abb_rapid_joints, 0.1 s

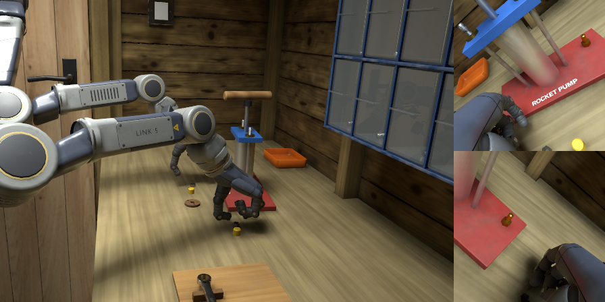R joints 19 39 -61 69 17 -58 31, 591 -69 10, -3 3 -100, 99 15 -3, 13, tips 17 27 106, 18 67 107, 6 43 74, -10 40 66, -21 39 60. L joints -67 37 85 94 -29 -60 -14, 520 162 40, 0 0 -100, -99 -17 0, 42, tips 15 -7 121, 15 -84 118, 6 -43 74, -10 -41 66, -21 -39 60. Torso joints 621. Base. Camera 429 -817 377, 17 95 -27, 99 -16 5
T_ROB_R: MoveAbsJ [19.5,39.0,-60.6,68.7,17.4,-57.9,31.3], vmax, fine, tool0;
T_ROB_R: g_MoveTo 13.0;
T_ROB_R: Set_thumb [16.8,27.2,106.4];
T_ROB_R: Set_index [17.6,66.9,107.4];
T_ROB_R: Set_middle [6.2,43.5,74.2];
T_ROB_R: Set_ring [-9.9,40.2,66.3];
T_ROB_R: Set_little [-21.3,38.9,59.7];
T_ROB_L: MoveAbsJ [-67.0,37.3,85.5,93.9,-29.2,-59.7,-14.1], vmax, fine, tool0;
T_ROB_L: g_MoveTo 42.2;
T_ROB_L: Set_thumb [15.3,-6.6,120.9];
T_ROB_L: Set_index [15.2,-84.1,118.1];
T_ROB_L: Set_middle [5.9,-43.5,74.1];
T_ROB_L: Set_ring [-9.8,-40.5,66.0];
T_ROB_L: Set_little [-21.5,-39.2,59.8];
Set_torso [621.3];
Set_base [0.0,0.0,0.0];

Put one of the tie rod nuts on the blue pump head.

T_ROB_R: MoveAbsJ [19.2,38.4,-60.7,67.4,16.8,-56.3,31.3], vmax, fine, tool0;
T_ROB_R: Set_thumb [16.9,27.1,106.0];
T_ROB_R: Set_index [17.6,66.9,107.3];
T_ROB_R: Set_middle [6.2,43.5,74.6];
T_ROB_R: Set_ring [-10.0,40.1,65.6];
T_ROB_R: Set_little [-21.4,38.9,59.5];
T_ROB_L: g_MoveTo 28.5;
T_ROB_L: Set_thumb [16.1,-15.7,107.7];
T_ROB_L: Set_index [16.2,-73.1,107.1];
T_ROB_L: Set_middle [5.8,-44.1,74.8];
T_ROB_L: Set_ring [-9.8,-40.2,65.7];
T_ROB_L: Set_little [-21.7,-39.1,59.3];
